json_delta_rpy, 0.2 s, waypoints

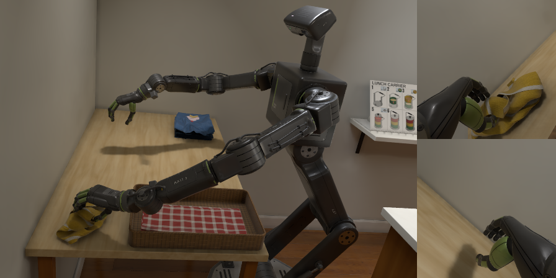R 692 -252 155, 23 2 -97, 96 13 23, 46, tips 15 17 125, 21 77 125, 4 78 126, -12 78 122, -27 80 109. L 728 282 57, 50 -22 -84, -76 34 -55, 42, tips 15 -16 124, 21 -73 125, 4 -73 125, -12 -75 122, -28 -74 109. Base. Camera 576 1258 722, -17 -91 -38, -98 12 13

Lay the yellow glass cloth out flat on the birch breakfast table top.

{"right": {"position": {"x": 0.1, "y": -0.1, "z": -0.1}, "thumb": {"thumb_x": 0.1, "thumb_y": 0.3, "thumb_z": 0.0}, "index": {"index_x": 0.0, "index_y": 0.1, "index_z": 0.0}, "middle": {"middle_x": 0.0, "middle_y": -0.1, "middle_z": 0.0}, "ring": {"ring_x": 0.0, "ring_y": 0.2, "ring_z": 0.0}, "little": {"little_x": 0.1, "little_y": 0.2, "little_z": 0.0}}, "left": {"position": {"x": -3.4, "y": 0.7, "z": -1.4}, "rotation": {"roll": 0.1, "pitch": 0.3, "yaw": 0.0}, "grip": 0.35, "thumb": {"thumb_x": 0.0, "thumb_y": -5.0, "thumb_z": 0.0}, "index": {"index_x": 0.0, "index_y": 5.0, "index_z": 0.0}, "middle": {"middle_x": 0.0, "middle_y": 5.0, "middle_z": 0.0}, "ring": {"ring_x": 0.0, "ring_y": 5.5, "ring_z": 0.0}, "little": {"little_x": 0.0, "little_y": 4.9, "little_z": 0.0}}}
